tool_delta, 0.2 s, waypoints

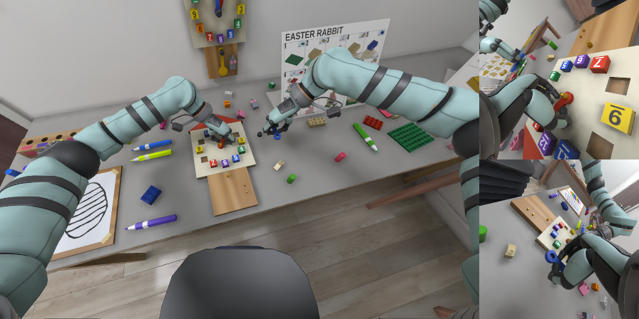R 108 388 314, 1 100 1, -97 1 -23, 3, tips 15 28 90, 15 48 91, 6 38 54. L -58 458 328, 4 100 -1, -96 4 27, 12, tips 14 -22 90, 14 -56 92, 6 -36 62. Base. Head 0 45. Camera 1235, 0 87 50, 100 0 0

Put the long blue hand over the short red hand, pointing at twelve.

R495511494500500500497t500504498i501496498m500500500 L500500482500500500499t500499500i500501500m500500500 B500500500 E499500
